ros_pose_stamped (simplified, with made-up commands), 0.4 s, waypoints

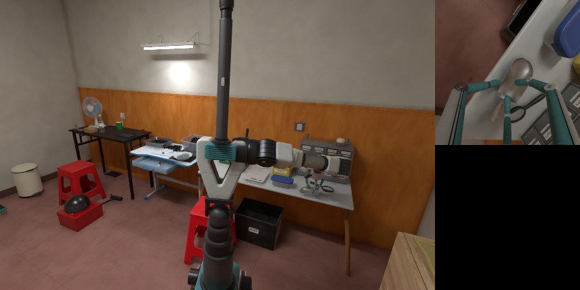R 622 -611 114, 38 -7 -92, 91 -17 39, 40, tips 0 -26 200, 23 13 200, -23 13 200. Base. Camera -908 -131 933, 94 14 -32, 15 -99 1
pose: {position: {x: 0.6223, y: -0.6114, z: 0.1140}, orientation: {x: 0.754, y: 0.626, z: 0.127, w: 0.152}}
gripper: {position: 0.0396}
thumb: {thumb_x: 0.0000, thumb_y: -0.0262, thumb_z: 0.1998}
index: {index_x: 0.0228, index_y: 0.0129, index_z: 0.1997}
middle: {middle_x: -0.0229, middle_y: 0.0128, middle_z: 0.1997}
base: {forward: 0.0000, left: 0.0000, turn_left: 0.000}

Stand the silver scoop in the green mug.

pose: {position: {x: 0.6218, y: -0.6111, z: 0.0710}, orientation: {x: 0.754, y: 0.626, z: 0.127, w: 0.152}}
gripper: {position: 0.0393}
thumb: {thumb_x: 0.0000, thumb_y: -0.0260, thumb_z: 0.1999}
index: {index_x: 0.0223, index_y: 0.0129, index_z: 0.1993}
middle: {middle_x: -0.0224, middle_y: 0.0128, middle_z: 0.1993}
base: {forward: 0.0000, left: -0.0001, turn_left: 0.000}
